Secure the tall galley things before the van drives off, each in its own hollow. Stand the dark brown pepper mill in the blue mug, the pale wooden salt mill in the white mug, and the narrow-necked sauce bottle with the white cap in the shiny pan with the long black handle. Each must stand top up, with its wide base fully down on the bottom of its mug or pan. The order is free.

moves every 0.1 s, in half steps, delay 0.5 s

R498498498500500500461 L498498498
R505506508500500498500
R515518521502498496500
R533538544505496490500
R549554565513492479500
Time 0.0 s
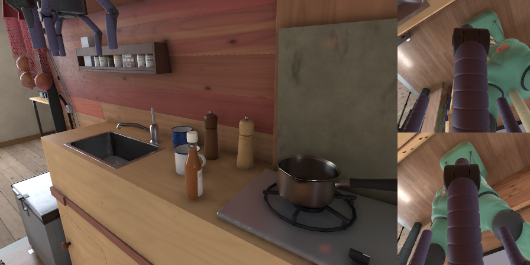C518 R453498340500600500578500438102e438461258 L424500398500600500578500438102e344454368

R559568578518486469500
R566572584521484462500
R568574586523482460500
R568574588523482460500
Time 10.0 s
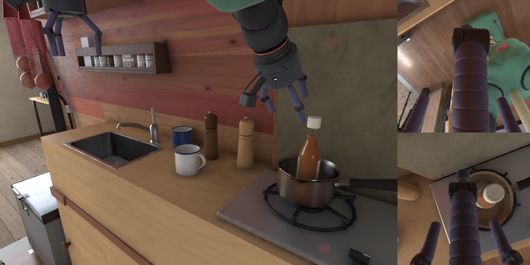C518 R549531384544581540582482446077e464471295 L424500398500600500578500438102e343454367

R448532586524520530500
R450530584524518528500
R455528573517514521500
R464520557511508513500
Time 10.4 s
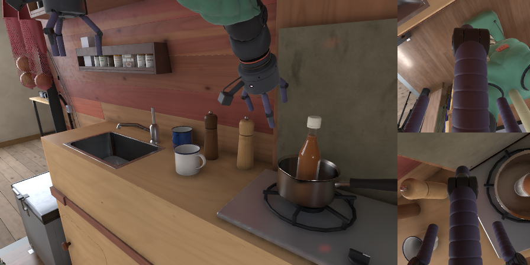C518 R541537399534582546576505435085e466474303 L424500398500600500578500438102e343454367

R476510534
R489502515
R496498502502500500500
hold
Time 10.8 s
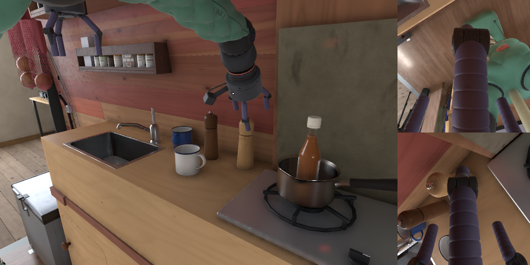C518 R533543414525580554566527429085e468478310 L424500398500600500578500438102e343454367

hold
hold
hold
hold
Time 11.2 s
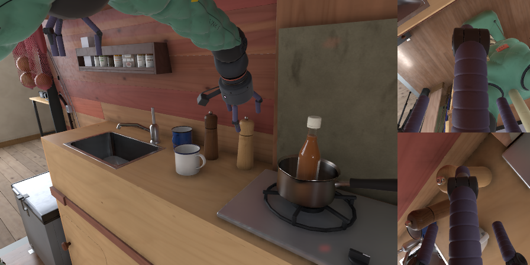C518 R530545418524580555564530429085e468479313 L424500398500600500578500438102e343454367

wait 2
R503508508
R509524517
R516546533
R521560543
R519564545
R517558541
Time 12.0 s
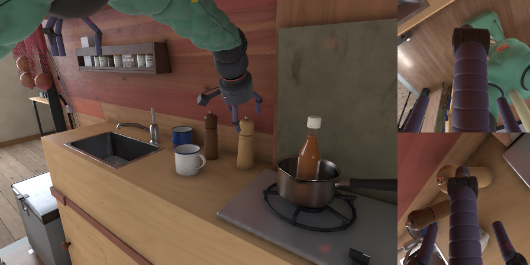C518 R530545418524580555564530429085e468479313 L424500398500600500578500438102e343454367

R512542531
R507528522502500500460
R503514512502500500460
R500504506500500500460
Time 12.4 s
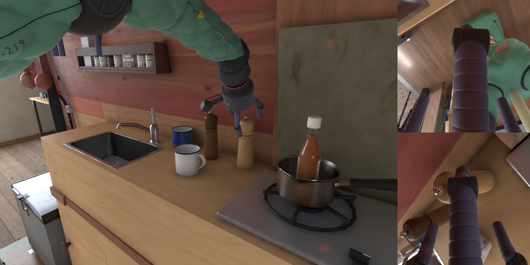C518 R533553424524580555564530429085e471486320 L424500398500600500578500438102e343454367

hold
R498498500
R498498498500500500460
R498496498500500500460
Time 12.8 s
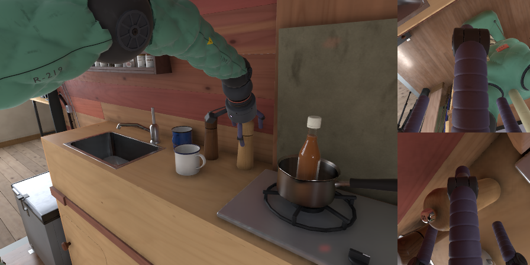C518 R535561429524580555564530429085e474491325 L424500398500600500578500438102e343454367

R498498498500500500490
R498498498500500500490
R498498498500500500490
hold
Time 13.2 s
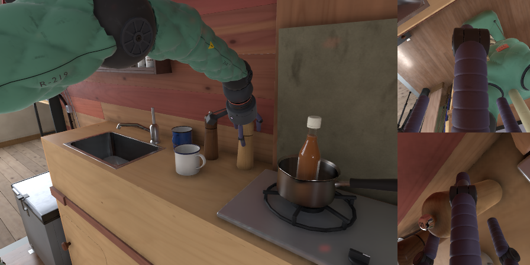C518 R536561430524580555564530429055e474492325 L424500398500600500578500438102e343454367

hold
hold
hold
hold
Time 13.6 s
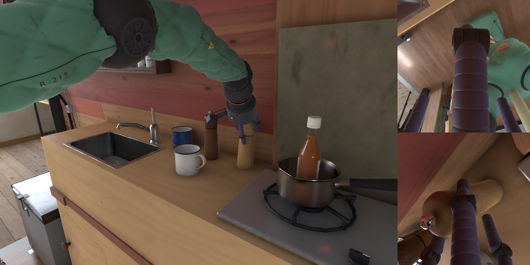C518 R536561430524580555564530429054e474492325 L424500398500600500578500438102e343454367

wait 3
R498482498
R498462498
R498430498
R498404498
R498392498
R498392498
R498410500
R498432500
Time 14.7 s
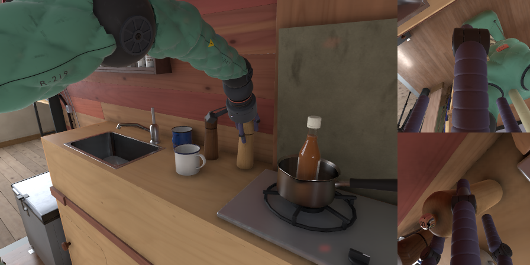C518 R536557430523580555564530429054e473490325 L424500398500600500578500438102e343454367

R498460498
hold
hold
hold
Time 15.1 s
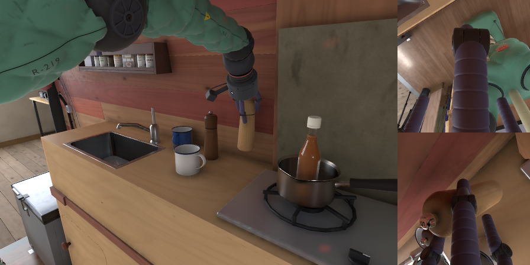C518 R536540430523580555564530429054e471486324 L424500398500600500578500438102e343454367

hold
R478494498
R454492495
R419486491
